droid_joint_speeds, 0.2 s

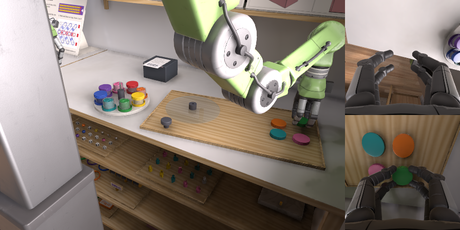R joints 21 27 9 71 130 135 95, 553 -382 842, 0 0 -100, 98 22 0, 23, tips 20 -19 145, 18 20 145, -18 22 145, -18 -22 146. L joints 50 -26 86 52 59 -147 112, 328 495 935, 0 0 -100, 23 -97 0, 40, tips 18 28 147, 18 -28 147, -18 -28 146, -18 28 147. Torso joints 723. Base. Camera -256 -385 1277, 74 43 -52, 51 -86 1

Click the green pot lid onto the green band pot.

[-0.12, -0.30, 0.53, 0.24, -0.69, 0.91, -0.80, 0.93, 0.000, 0.000, 0.000, 0.000, 0.000, 0.000, 0.000, 0.005, 0.003, 0.000, 0.000, 0.000, 0.00, 0.00, 0.00, 0.00, 0.00, 0.00, 0.00, 0.68, 0.000, 0.000, 0.000, 0.000, 0.000, 0.000, 0.000, 0.000, 0.000, 0.000, 0.000, 0.000, 0.000, 0.000, 0.000, 0.00]
